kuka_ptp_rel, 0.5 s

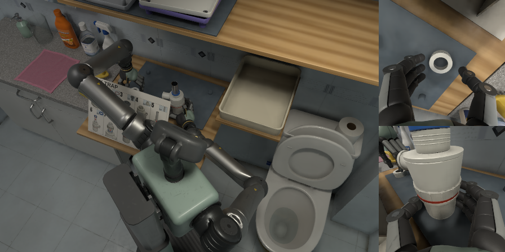R joints 56 -13 -94 94 2 -36 147, 332 445 47, 25 94 -22, 97 -26 2, 61, tips 0 -44 145, 23 37 146, 0 34 146, -23 34 146. L joints 37 130 -59 103 -68 27 42, 196 684 54, 1 0 -100, -81 59 -1, 69, tips 0 44 145, 23 -42 147, 0 -42 147, -23 -43 147. Torso joints 592. Base. Camera -128 -430 1339, 28 48 -83, 83 -56 -4

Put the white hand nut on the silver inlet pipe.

R: GRIP(45.4)
L: PTP_REL {A1 1.66, A2 -1.02, A3 -3.20, A4 1.87, A5 2.45, A6 -3.11, A7 1.71}
L: GRIP(68.7)
